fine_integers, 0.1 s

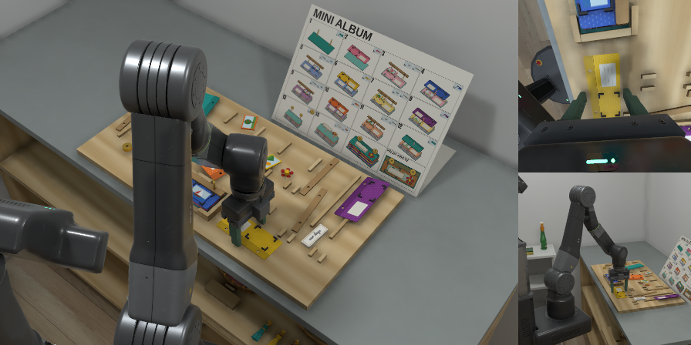R 414 -20 37, 0 0 -100, 93 -36 0, 68. Camera -380 -340 1145, 63 24 -74, 35 -94 0
41378,-2012,3669,25862,17832,-15,6826

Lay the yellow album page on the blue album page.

41433,-1959,2986,25858,17831,3,6826
